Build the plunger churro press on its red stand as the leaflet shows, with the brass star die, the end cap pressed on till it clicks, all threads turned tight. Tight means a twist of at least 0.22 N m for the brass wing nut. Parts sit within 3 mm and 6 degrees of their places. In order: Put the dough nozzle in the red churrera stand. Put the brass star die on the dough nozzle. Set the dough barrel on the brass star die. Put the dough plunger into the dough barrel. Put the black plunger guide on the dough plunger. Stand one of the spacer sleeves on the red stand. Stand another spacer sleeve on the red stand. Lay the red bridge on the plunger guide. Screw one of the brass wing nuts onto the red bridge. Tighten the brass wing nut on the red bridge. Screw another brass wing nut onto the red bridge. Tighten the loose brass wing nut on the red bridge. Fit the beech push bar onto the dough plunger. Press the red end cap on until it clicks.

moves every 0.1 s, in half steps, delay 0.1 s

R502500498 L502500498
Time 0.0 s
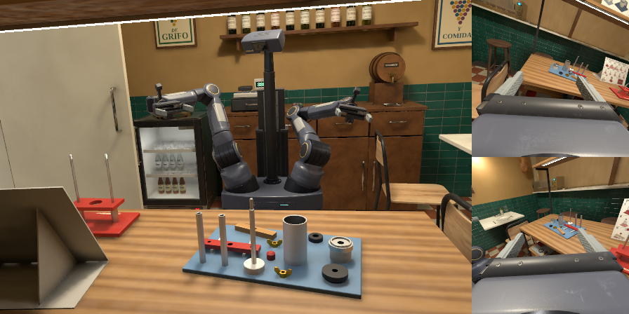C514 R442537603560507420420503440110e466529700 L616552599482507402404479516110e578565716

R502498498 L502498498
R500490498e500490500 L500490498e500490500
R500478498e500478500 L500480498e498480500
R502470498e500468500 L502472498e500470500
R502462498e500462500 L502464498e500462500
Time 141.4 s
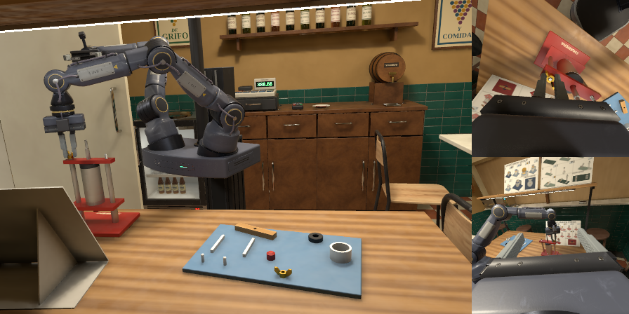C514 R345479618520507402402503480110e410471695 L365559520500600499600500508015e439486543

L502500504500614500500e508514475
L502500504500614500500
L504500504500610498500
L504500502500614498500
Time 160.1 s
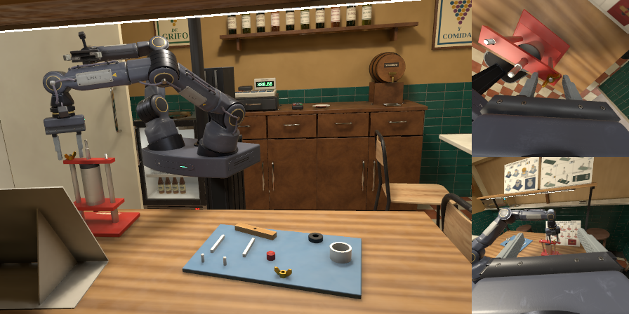C514 R345479618520507402402503480110e410470695 L366560520500600500415500447050e443494532

L502498500500396500500
L504496500500394502500
L504498500500398502500e499492508
L502498502500396500500
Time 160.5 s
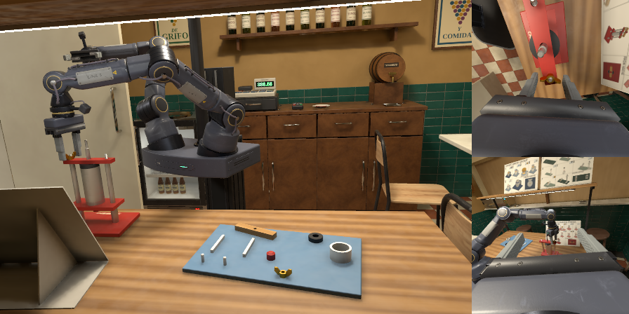C514 R345479618520507402402503480110e410471695 L366559520499600500476500403050e442491535

L502498502500402500500
L502498500500440500500
L504498500500476500500
hold
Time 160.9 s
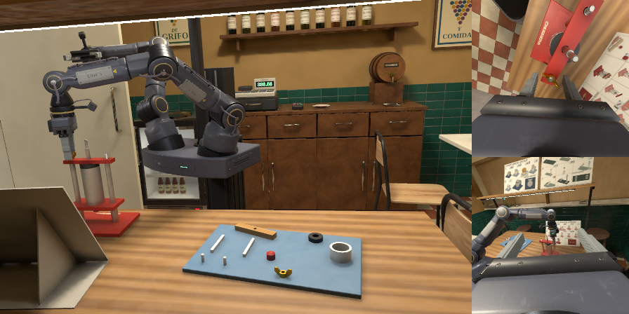C514 R345479618520507402402503480110e410471695 L365559520500600500523500403050e441490537

L504498502500500500460
L504498502500502500460
L502498502500502502460
L502500500
L504500500500500500462
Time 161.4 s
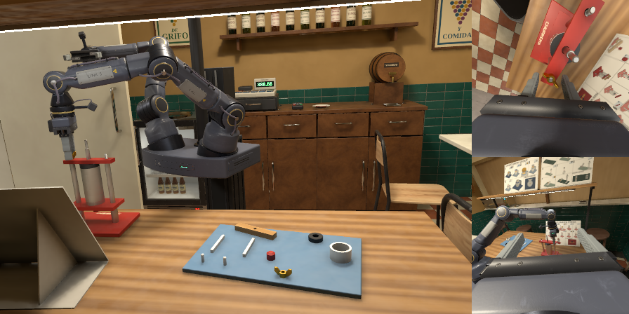C514 R345479618520507402402503480110e410471695 L365559520500600500523500403031e442490537

hold
L502498502
hold
hold
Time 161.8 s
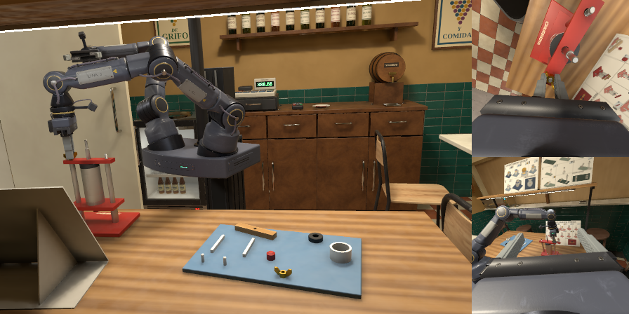C514 R345479618520507402402503480110e410471695 L366559520500600500523500403015e442490537

hold
L502498502500542500500
L502498502500586500500
L502498502500606500500
L502498502500608500500
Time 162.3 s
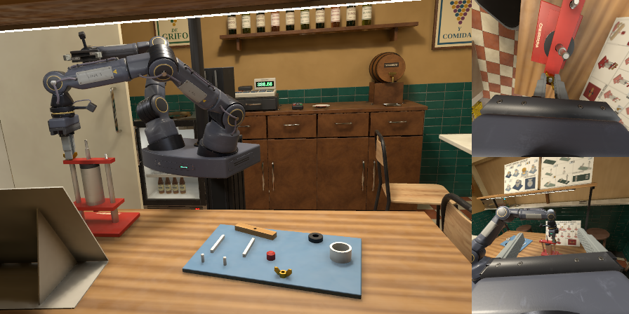C514 R345479618520507402402503480110e410471695 L366560520500600500483500401015e442491535

L502498502500606500500e505516482
L502498502500606500500
L502498502500606500500
L502498502500598500500
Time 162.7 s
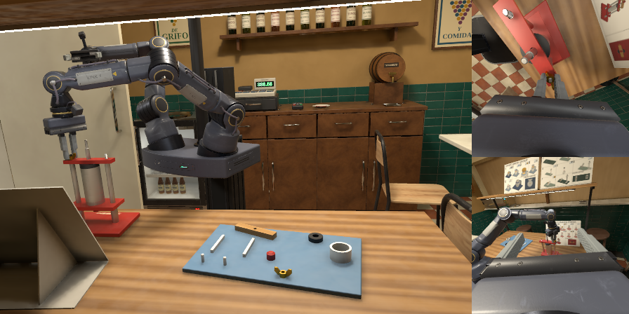C514 R345479618520507402402503480110e410471695 L366560520500600499419499442015e443494532

L502498504500562500500
L502498502500526500500
hold
hold
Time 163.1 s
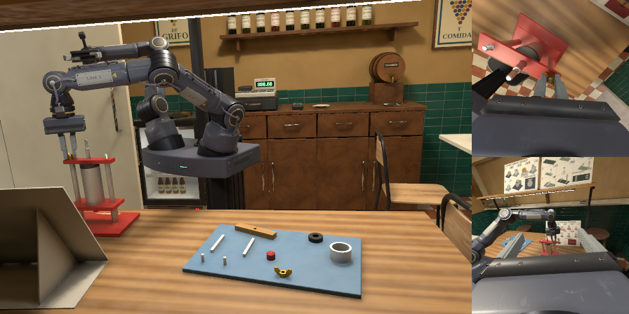C514 R345479618520507402402503480110e410471695 L365560520500600500403500474015e443495531

L502498502500504500535
hold
hold
hold
hold
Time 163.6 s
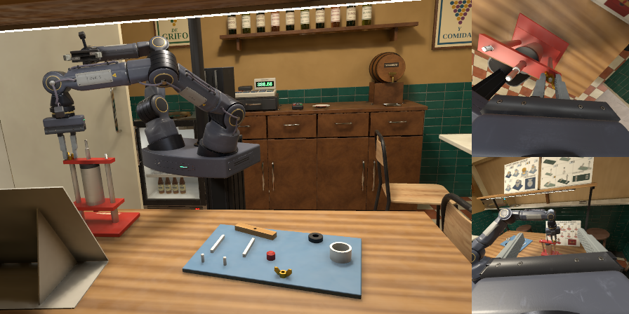C514 R345479618520507402402503480110e410471695 L365559520500600500403500475032e443495531

hold
hold
hold
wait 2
L504484502
